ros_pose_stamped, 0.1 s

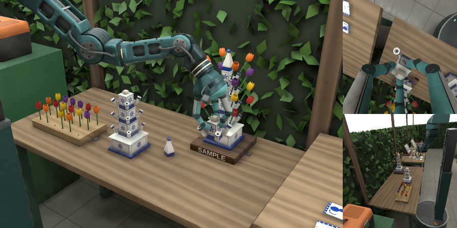R 304 -569 306, 12 -14 -98, 7 99 -13, 31, tips 0 -19 151, 22 13 152, -23 13 152. Base. Camera -561 -1070 836, 71 54 -45, 60 -80 -1
pose: {position: {x: 0.3041, y: -0.5695, z: 0.3062}, orientation: {x: 0.031, y: 0.995, z: -0.067, w: 0.061}}
gripper: {position: 0.0307}
thumb: {thumb_x: 0.0000, thumb_y: -0.0188, thumb_z: 0.1511}
index: {index_x: 0.0220, index_y: 0.0127, index_z: 0.1522}
middle: {middle_x: -0.0232, middle_y: 0.0134, middle_z: 0.1520}
base: {forward: 0.0000, left: 0.0000, turn_left: 0.000}

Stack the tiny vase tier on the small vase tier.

pose: {position: {x: 0.3448, y: -0.5226, z: 0.3010}, orientation: {x: 0.013, y: 0.997, z: -0.058, w: 0.048}}
gripper: {position: 0.0156}
thumb: {thumb_x: 0.0000, thumb_y: -0.0106, thumb_z: 0.1473}
index: {index_x: 0.0000, index_y: 0.0067, index_z: 0.1422}
middle: {middle_x: -0.0012, middle_y: 0.0074, middle_z: 0.1430}
base: {forward: 0.0003, left: 0.0000, turn_left: 0.000}
